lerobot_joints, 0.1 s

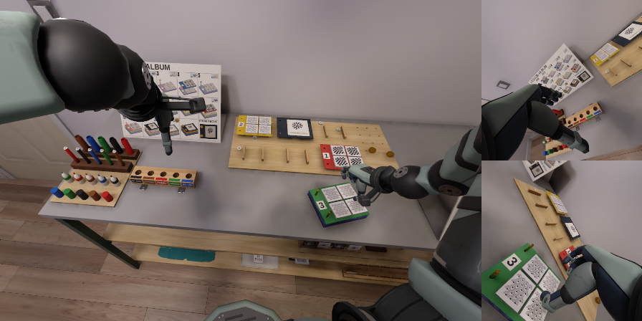R joints 146 28 -42 127 -33 16 -51, 399 -407 908, 3 -2 -100, 100 2 3, 40, tips 13 1 101, 13 70 94, 5 37 62, -8 34 56. L joints 158 13 53 109 53 -19 3, 475 60 1153, 0 0 -100, -100 0 0, 81, tips 13 10 103, 18 -89 104, 3 -89 105, -11 -90 102. Torso joints 729. Base. Camera 128 -17 1457, 62 -13 -77, -21 -98 0
{"right_j1.pos": 146.0, "right_j2.pos": 28.3, "right_j3.pos": -41.6, "right_j4.pos": 126.6, "right_j5.pos": -33.2, "right_j6.pos": 15.9, "right_j7.pos": -50.8, "right_grip.pos": 49, "right_thumb_x.pos": 13.3, "right_thumb_y.pos": 1.5, "right_thumb_z.pos": 101.1, "right_index_x.pos": 13.0, "right_index_y.pos": 70.5, "right_index_z.pos": 94.2, "right_middle_x.pos": 4.9, "right_middle_y.pos": 36.8, "right_middle_z.pos": 62.3, "right_ring_x.pos": -8.3, "right_ring_y.pos": 34.0, "right_ring_z.pos": 55.8, "left_j1.pos": 157.8, "left_j2.pos": 12.8, "left_j3.pos": 53.1, "left_j4.pos": 109.5, "left_j5.pos": 53.2, "left_j6.pos": -19.1, "left_j7.pos": 3.0, "left_grip.pos": 100, "left_thumb_x.pos": 12.6, "left_thumb_y.pos": 10.3, "left_thumb_z.pos": 103.3, "left_index_x.pos": 17.8, "left_index_y.pos": -89.0, "left_index_z.pos": 104.3, "left_middle_x.pos": 3.4, "left_middle_y.pos": -89.5, "left_middle_z.pos": 105.3, "left_ring_x.pos": -10.6, "left_ring_y.pos": -90.1, "left_ring_z.pos": 102.1, "t1.pos": 729.1, "forward.pos": 0.0, "left.pos": 0.0, "turn_left.pos": 0.0}

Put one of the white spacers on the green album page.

{"right_j1.pos": 146.4, "right_j2.pos": 28.1, "right_j3.pos": -42.0, "right_j4.pos": 126.8, "right_j5.pos": -33.2, "right_j6.pos": 15.6, "right_j7.pos": -50.7, "right_grip.pos": 33, "right_thumb_x.pos": 13.3, "right_thumb_y.pos": 11.5, "right_thumb_z.pos": 90.1, "right_index_x.pos": 14.0, "right_index_y.pos": 61.5, "right_index_z.pos": 91.2, "right_middle_x.pos": 4.9, "right_middle_y.pos": 36.8, "right_middle_z.pos": 62.2, "right_ring_x.pos": -8.3, "right_ring_y.pos": 34.1, "right_ring_z.pos": 55.1, "left_j1.pos": 157.7, "left_j2.pos": 12.7, "left_j3.pos": 53.1, "left_j4.pos": 109.4, "left_j5.pos": 53.2, "left_j6.pos": -19.2, "left_j7.pos": 3.0, "left_grip.pos": 100, "left_thumb_x.pos": 12.6, "left_thumb_y.pos": 10.3, "left_thumb_z.pos": 103.3, "left_index_x.pos": 17.8, "left_index_y.pos": -89.0, "left_index_z.pos": 104.3, "left_middle_x.pos": 3.4, "left_middle_y.pos": -89.5, "left_middle_z.pos": 105.3, "left_ring_x.pos": -10.6, "left_ring_y.pos": -90.1, "left_ring_z.pos": 102.1, "t1.pos": 729.1, "forward.pos": 0.0, "left.pos": 0.0, "turn_left.pos": 0.0}
